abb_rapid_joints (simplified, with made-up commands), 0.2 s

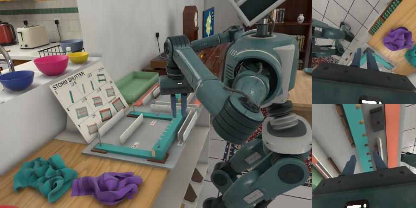R joints 105 74 -118 95 -87 77 -68, 434 -443 85, 0 0 -100, -100 4 0, 50. L joints 110 90 -80 137 -66 110 -14, 256 330 254, 0 0 -100, 91 41 0, 18. Torso joints 307. Base. Camera 44 1078 616, 33 -86 -39, -94 -34 -5
T_ROB_R: MoveAbsJ [105.4,73.8,-117.7,94.7,-86.8,77.1,-68.3], v10, fine, tool0;
T_ROB_R: g_MoveTo 49.6;
T_ROB_L: MoveAbsJ [110.5,89.6,-80.2,137.3,-66.5,109.9,-13.7], v10, fine, tool0;
T_ROB_L: g_MoveTo 17.8;
Set_torso [306.8];
Set_base [0.0,0.0,0.0];

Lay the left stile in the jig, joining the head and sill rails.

T_ROB_R: MoveAbsJ [105.0,73.7,-117.8,94.5,-87.1,76.6,-68.4], v20, fine, tool0;
